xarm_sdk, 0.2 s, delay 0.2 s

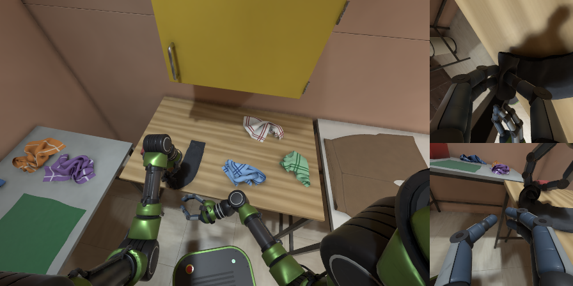R 367 80 800, 48 85 -21, 87 -42 26, 14, tips 0 -16 145, 12 15 147, -12 15 147. L 489 143 837, -18 32 -93, 45 -81 -37, 7, tips 0 12 143, 12 -12 145, -12 -13 145. Base. Head -9 54. Camera 104 -11 1595, 57 -9 -81, -15 -99 0
right.set_servo_cartesian([366.8, 79.7, 800.1, 129.3, -70.7, 113.2])
right.set_gripper_position(93)
right.move_thumb(0.0, -15.8, 145.4)
right.move_index(11.5, 15.1, 146.7)
right.move_middle(-11.5, 15.1, 146.8)
left.set_servo_cartesian([488.7, 142.7, 837.3, -158.5, 0.1, 28.9])
left.set_gripper_position(45)
left.move_thumb(0.0, 11.5, 143.1)
left.move_index(11.5, -11.7, 145.2)
left.move_middle(-11.5, -12.8, 145.1)
base.move(0.0, 0.0, 0.0)
head.move(-8.7, 54.5)

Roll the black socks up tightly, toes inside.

right.move_thumb(0.0, -16.6, 146.0)
right.move_index(11.5, 15.2, 146.8)
right.move_middle(-11.5, 14.6, 146.9)
left.set_servo_cartesian([492.3, 135.4, 837.4, -143.4, -0.1, 30.3])
left.set_gripper_position(17)
left.move_thumb(0.0, 9.9, 142.6)
left.move_index(11.5, -9.5, 144.4)
left.move_middle(-11.5, -10.7, 144.4)
base.move(0.2, 0.0, 0.0)
head.move(-8.7, 54.4)
